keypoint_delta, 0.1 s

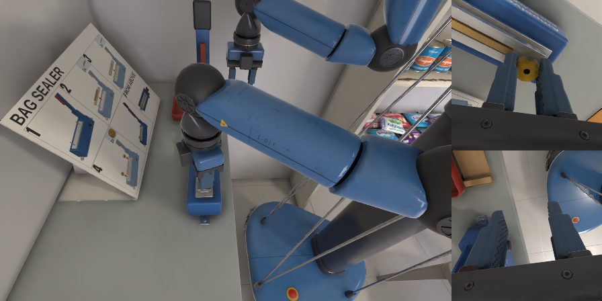R 66 372 582, 0 100 0, 100 0 6, 46. L -27 407 270, 0 100 -1, 38 0 -92, 24. Base. Camera 518, 4 76 65, 100 -5 0

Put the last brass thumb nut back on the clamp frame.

R500500500500500500500500500 L500505500490499522509499478 B500500500
